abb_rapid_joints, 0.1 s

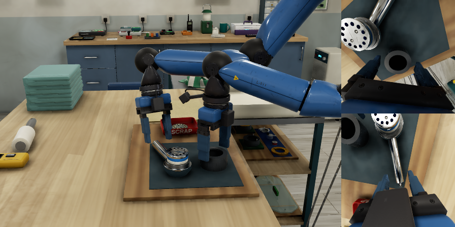R joints 4 31 65 18 -101 -104, 599 -186 57, -7 30 -95, 98 21 -1, 54. L joints -36 20 84 0 -105 167, 466 -66 62, 0 0 -100, -76 -66 0, 92. Torso joints 815. Base. Camera 734 749 473, -17 -92 -34, -98 18 -1
T_ROB_R: MoveAbsJ [4.0,30.6,64.9,17.5,-100.5,-103.6], vmax, fine, tool0;
T_ROB_R: g_MoveTo 53.7;
T_ROB_L: MoveAbsJ [-36.2,20.4,84.0,-0.2,-104.5,167.1], vmax, fine, tool0;
T_ROB_L: g_MoveTo 92.1;
Set_torso [815.2];
Set_base [0.0,0.0,0.0];

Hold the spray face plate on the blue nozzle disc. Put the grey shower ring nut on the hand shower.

T_ROB_R: MoveAbsJ [3.4,30.1,63.1,17.3,-97.7,-103.9], vmax, fine, tool0;
T_ROB_L: MoveAbsJ [-36.2,20.1,81.4,-0.2,-101.6,167.1], vmax, fine, tool0;
T_ROB_L: g_MoveTo 85.1;
Set_base [0.1,0.1,0.0];
